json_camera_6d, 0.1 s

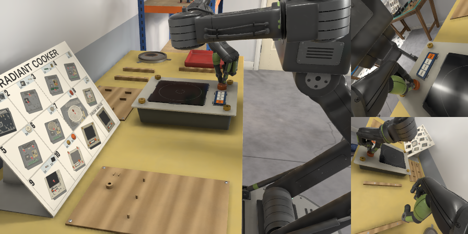R 92 -350 1302, 0 88 48, -68 35 -65, 22, tips 17 21 107, 17 72 107, 7 43 74, -10 41 66, -21 39 60. L 163 -128 1095, 1 88 47, -75 -30 59, 0, tips 15 -39 125, 16 -52 126, 6 -43 74, -10 -40 66, -21 -39 60. Base. Camera 506, 0 -88 -47
{"right": {"position": [0.092, -0.350, 1.302], "rotation": [0.733, 0.327, -0.597, -0.680, 0.346, -0.646], "gripper": 0.022, "thumb": [0.017, 0.021, 0.107], "index": [0.017, 0.072, 0.107], "middle": [0.007, 0.043, 0.074], "ring": [-0.010, 0.041, 0.066], "little": [-0.021, 0.039, 0.060]}, "left": {"position": [0.163, -0.128, 1.095], "rotation": [-0.661, 0.360, -0.658, -0.750, -0.304, 0.587], "gripper": 0.000, "thumb": [0.015, -0.039, 0.125], "index": [0.016, -0.052, 0.126], "middle": [0.006, -0.043, 0.074], "ring": [-0.010, -0.040, 0.066], "little": [-0.021, -0.039, 0.060]}, "base": [0.000, 0.000, 0.000]}

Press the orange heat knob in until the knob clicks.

{"right": {"position": [0.092, -0.350, 1.302], "rotation": [0.733, 0.327, -0.597, -0.680, 0.346, -0.646], "gripper": 0.022, "thumb": [0.016, 0.021, 0.106], "index": [0.016, 0.072, 0.108], "middle": [0.006, 0.043, 0.074], "ring": [-0.010, 0.041, 0.066], "little": [-0.021, 0.039, 0.059]}, "left": {"position": [0.163, -0.121, 1.100], "rotation": [-0.661, 0.360, -0.658, -0.750, -0.304, 0.587], "gripper": 0.000, "thumb": [0.017, -0.056, 0.117], "index": [0.020, -0.034, 0.118], "middle": [0.006, -0.043, 0.072], "ring": [-0.010, -0.041, 0.064], "little": [-0.021, -0.039, 0.058]}, "base": [0.000, 0.000, 0.000]}
